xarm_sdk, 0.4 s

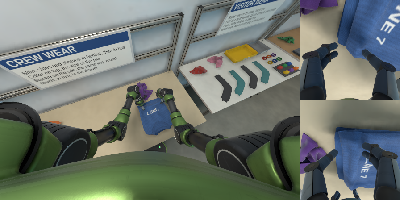R 576 -72 910, 0 0 -100, -82 -58 0, 60, tips 0 -39 145, 12 38 147, -12 38 147. L 485 119 915, 5 3 -100, -75 -66 -6, 59, tips 0 38 145, 12 -38 147, -12 -38 147. Base. Head 3 63. Camera 97 3 1825, 45 2 -89, 5 -100 0
right.set_servo_cartesian([576.0, -72.1, 910.4, -179.8, -0.1, -54.7])
right.set_gripper_position(402)
right.move_thumb(0.0, -39.0, 145.4)
right.move_index(11.5, 37.5, 146.7)
right.move_middle(-11.5, 37.9, 146.7)
left.set_servo_cartesian([484.9, 118.9, 915.4, -176.5, -0.7, -48.3])
left.set_gripper_position(398)
left.move_thumb(0.0, 38.5, 145.2)
left.move_index(11.5, -37.7, 146.8)
left.move_middle(-11.5, -37.6, 146.6)
base.move(0.0, 0.0, 0.0)
head.move(2.9, 62.9)

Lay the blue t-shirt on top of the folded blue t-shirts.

right.set_servo_cartesian([581.7, -69.3, 926.4, -179.9, 0.0, -54.7])
right.set_gripper_position(404)
right.move_thumb(0.0, -39.2, 145.7)
right.move_index(11.5, 37.4, 146.8)
right.move_middle(-11.5, 38.1, 146.6)
left.set_servo_cartesian([489.2, 120.5, 927.0, -172.2, -1.9, -48.4])
left.set_gripper_position(399)
left.move_thumb(0.0, 38.7, 145.0)
left.move_index(11.5, -37.3, 146.8)
left.move_middle(-11.5, -37.7, 146.5)
base.move(0.2, 0.1, 0.0)
